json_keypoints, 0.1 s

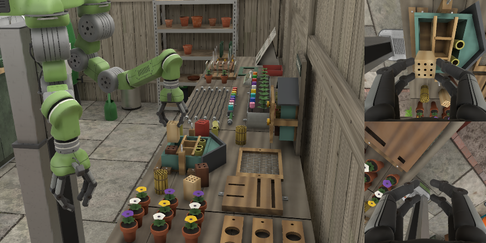R 293 -573 208, 1 1 -100, -71 -70 -1, 20, tips 19 -18 147, 18 18 147, -18 18 146, -18 -18 147. L 413 91 183, 0 0 -100, 100 -1 0, 40, tips 18 28 146, 18 -28 146, -18 -28 146, -18 28 146. Base. Camera 753 -1432 771, -18 92 -35, 98 18 -3
{"right": {"points": [291.9, -573.8, 327.8, 306.8, -559.1, 208.0, 278.5, -587.2, 207.6], "thumb": [18.8, -18.1, 146.8], "index": [18.4, 17.7, 146.5], "middle": [-18.4, 17.8, 146.5], "ring": [-18.4, -17.9, 146.6]}, "left": {"points": [412.2, 90.5, 303.0, 442.7, 90.5, 183.2, 382.8, 90.9, 182.9], "thumb": [18.3, 27.9, 146.3], "index": [18.4, -28.0, 146.4], "middle": [-18.4, -28.3, 146.1], "ring": [-18.4, 27.8, 146.4]}, "base": [0.0, 0.0, 0.000]}

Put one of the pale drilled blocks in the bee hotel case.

{"right": {"points": [291.8, -573.9, 327.8, 306.7, -559.1, 207.9, 278.3, -587.4, 207.6], "thumb": [18.8, -18.3, 146.9], "index": [18.4, 18.0, 146.6], "middle": [-18.4, 18.1, 146.6], "ring": [-18.4, -18.4, 146.6]}, "left": {"points": [412.6, 90.4, 302.6, 435.2, 90.5, 182.6, 390.0, 90.7, 182.6], "thumb": [18.3, 17.3, 143.6], "index": [18.4, -12.6, 142.5], "middle": [-18.4, -14.0, 142.4], "ring": [-18.4, 13.2, 142.7]}, "base": [-0.2, -0.1, 0.000]}
